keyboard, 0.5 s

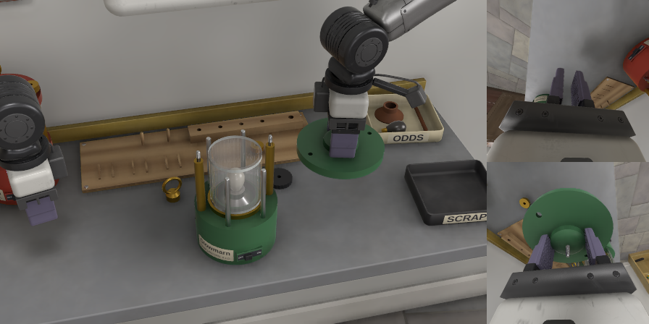R 151 630 794, -1 100 0, -5 0 -100, 54. L -295 655 661, 0 100 1, -41 -1 91, 16. Base. Camera 786, 0 65 76, 100 0 0

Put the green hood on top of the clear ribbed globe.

R> a86 r92 w6 e4 x8
